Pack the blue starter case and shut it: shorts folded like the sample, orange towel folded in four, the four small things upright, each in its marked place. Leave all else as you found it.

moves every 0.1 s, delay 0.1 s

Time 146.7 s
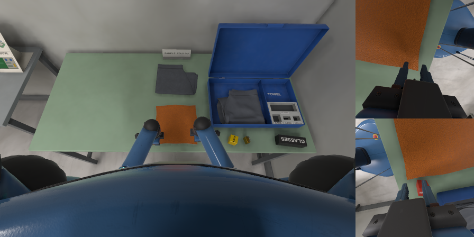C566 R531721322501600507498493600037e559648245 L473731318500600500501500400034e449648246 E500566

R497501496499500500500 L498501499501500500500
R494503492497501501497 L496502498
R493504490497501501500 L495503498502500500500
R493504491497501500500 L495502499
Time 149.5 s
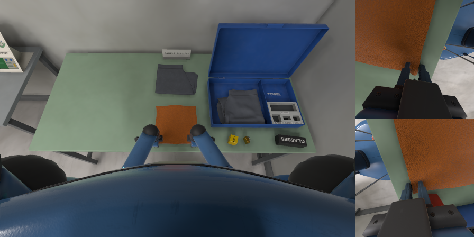C566 R527738320500600507500493600020e558648249 L471739319500600507501507400023e449648246 E500566

R501503503501500500500 L500502503501500500500
R501503503501500500496 L500502503502500501490
R500503503501500500500 L500502503
R500503503502500500497 L499503502501500500493
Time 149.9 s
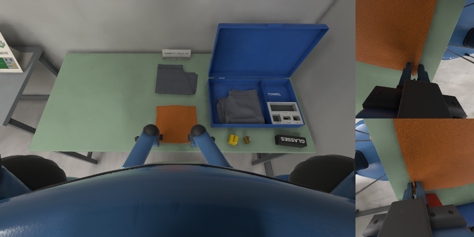C566 R528738321500600508500492600011e558648249 L471738320500600509501509400014e449648246 E500566

R500503503 L499502502
R501503502500500500497 L499502501500500500500
R501503502
R501503501 L499502502
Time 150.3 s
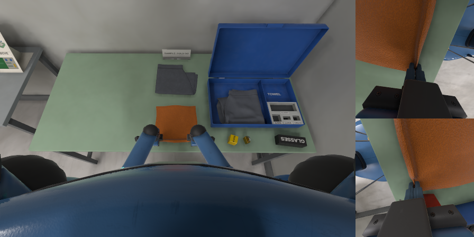C566 R527738322499599510500490599004e558648249 L471738321500599511501511401006e449648246 E500566

R501503501500500499500
hold
R501503501500500500490
hold
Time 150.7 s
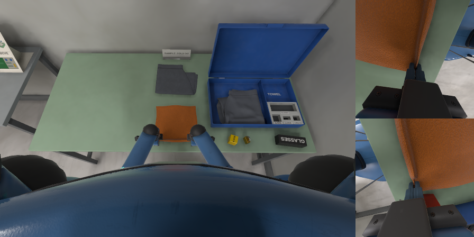C566 R527738322500599511499489599003e558648249 L471738322500599510501510401006e449648246 E500566

hold
hold
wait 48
R499494501 L498494501501500500500
R498486502 L497485502
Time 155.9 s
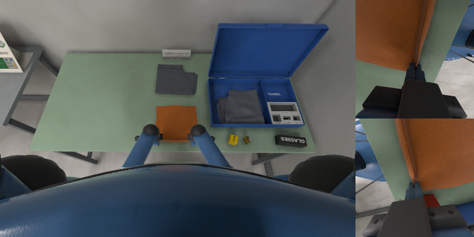C566 R527737322500599511499489599003e558648248 L470737322500599511501511401006e449648245 E500566

R497482503501500500500 L497481503501500501500
R497480502502500500500 L496480502
R496476503502501500500 L494477505502501500500
R494473505502502500500 L493473509502502500500
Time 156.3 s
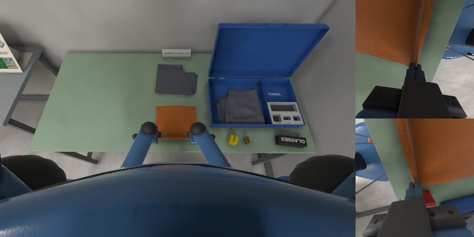C566 R526728323499599513500487599003e559648246 L469728323500599513500513401006e448648241 E500566

R493472507502502500500 L493472511502502500500
R494473507502502500500 L493473511502502500500
R494473507502503500500 L493473511502502501500
R494473506502503500500 L493473511503503501500
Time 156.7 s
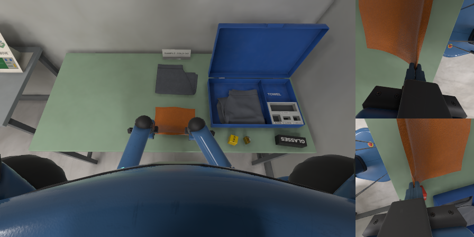C566 R523716326500599516504484599003e559648246 L466716328500599516497516401006e448648241 E500566

R492475504503504500500 L492475513503505501500
R491478501504507501500 L492477514503506501500
R491479500504508501500 L492478516504507502500
R490479500503507501500 L492479516504508502500
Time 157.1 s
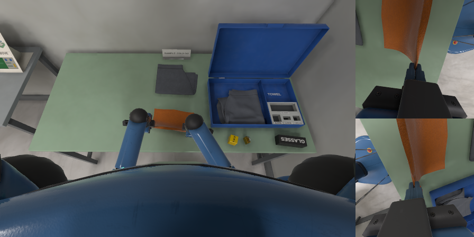C566 R519705327500598521513479597003e560648246 L462705334500598521488521403006e449648243 E500566

R490479501503507502500 L492479516504508502500
R490479501504508502500 L492479515503507502500
R489479500504508502500 L493479515503507502500
R489479500504507502500 L493479515504507502500
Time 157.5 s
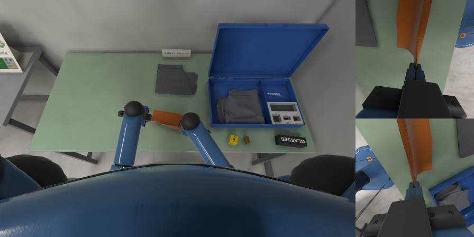C566 R514696327500596527524474593003e560648246 L459696341500597526476525406006e450648246 E500566

R489479501503507502500 L493479515504507503500
R489480500503508503500 L493479515504507503500
R489483499503508503500 L494483515503508503500
R490487498503508503500 L496486514503509503500
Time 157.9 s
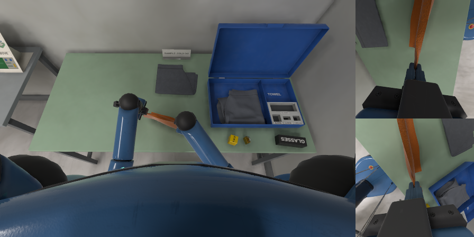C566 R509687327500595531536471589003e559648248 L456687348500595531464529411006e450648251 E500566

R490488497503508503500 L497488513503508503500
R489488496503509503500 L497488513503508503500
R488488497503509503500 L497488513503509503500
R488488498502508503500 L497488513503509503500
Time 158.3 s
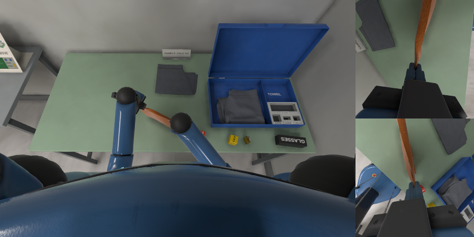C566 R504682325500593536549469581003e558648249 L454681353500593536451531418006e450648256 E500566

R488488497502508503500 L497488513503508504500
R488488497503509503500 L497488512503508504500
R488488498503509504500 L498488512503508503500
R488489498502507504500 L498489511503507503500
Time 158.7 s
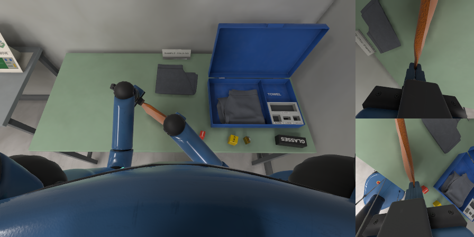C566 R499676324500592540561469573003e556648251 L453676359500592540440532427006e450647260 E500566

R493493499501504502500 L499493507502505502500
hold
hold
hold
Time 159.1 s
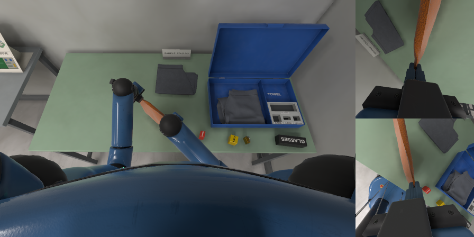C566 R497675324499591540564469571003e555648252 L453674361500591541436532430006e450647261 E500566

hold
hold
R500500499 L500500499
R500500499500501500500
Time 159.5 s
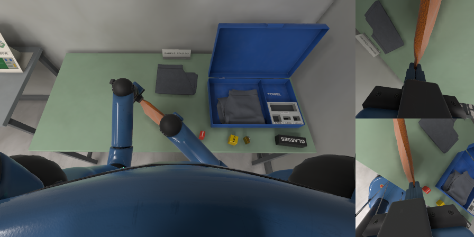C566 R497675324499591540564469571003e555648251 L453675361500591541436532430006e450647261 E500566

hold
hold
hold
hold
hold
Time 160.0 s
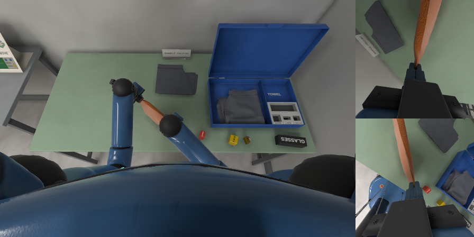C566 R497675324500591540564469570003e555648252 L453675361500591541436532430006e450647261 E500566

hold
hold
hold
R504505504 L503505504499500501500
R508510508499500500500 L507510509
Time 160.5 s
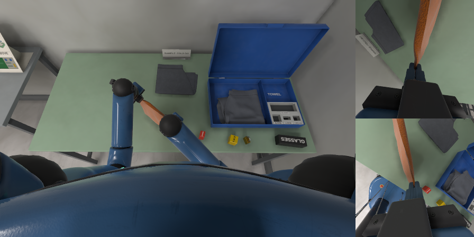C566 R498676325500591540564469570003e555648252 L453676361500591540436531430006e450647262 E500566

R509512510498500500500 L509512511499500500500
R509512510 L509512510498500500500
R508512510499500500500 L509512510
R509512510498500500500 L509512510499500500500
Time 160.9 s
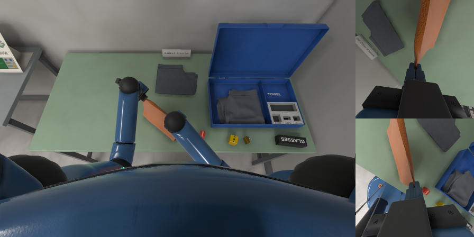C566 R501681329500592538564471571003e555648251 L457681366499592538436529429006e451646266 E500566

R510512511498500500500 L510512511498500500500
R511512513497500500500 L511512513497500500500
R512512514496500500500 L512512514496500500500
R513513514496500500500 L512512515496500500500
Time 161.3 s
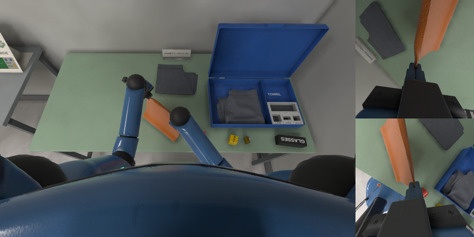C566 R506687335500594533564474573003e554648254 L462687372500594534436526428006e453644274 E500566

R512513514497500500500 L512513514496500500500
R512513514497500500500 L512513513497500500500
R512514513497501500500 L511514513497500500500
R511517513497501500500 L511517513497500500500
